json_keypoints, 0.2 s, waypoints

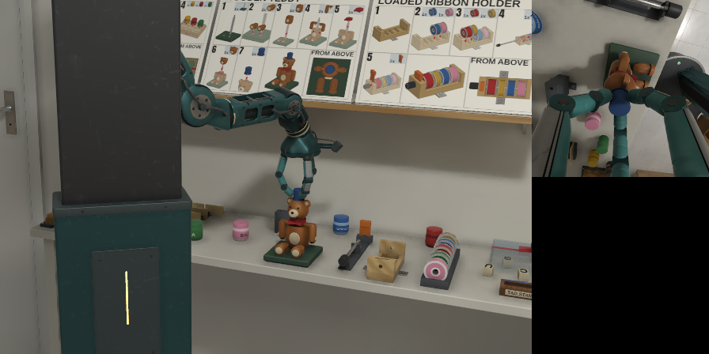R 283 -474 169, 0 0 -100, -58 81 0, 25, tips 0 -21 151, 17 10 152, -18 10 152. Base. Camera -1352 99 641, 93 -28 -24, -28 -96 2
{"arm": {"points": [283.4, -474.4, 289.2, 296.3, -492.6, 169.2, 270.1, -456.2, 169.2], "thumb": [0.0, -21.5, 151.4], "index": [17.1, 9.9, 151.8], "middle": [-18.1, 10.5, 152.3]}, "base": [0.0, 0.0, 0.000]}

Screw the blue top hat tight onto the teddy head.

{"arm": {"points": [283.4, -474.3, 288.7, 299.9, -497.6, 168.7, 266.4, -451.0, 168.8], "thumb": [0.0, -31.5, 151.4], "index": [27.1, 14.9, 151.8], "middle": [-27.1, 15.5, 151.3]}, "base": [-0.1, 0.0, 0.000]}
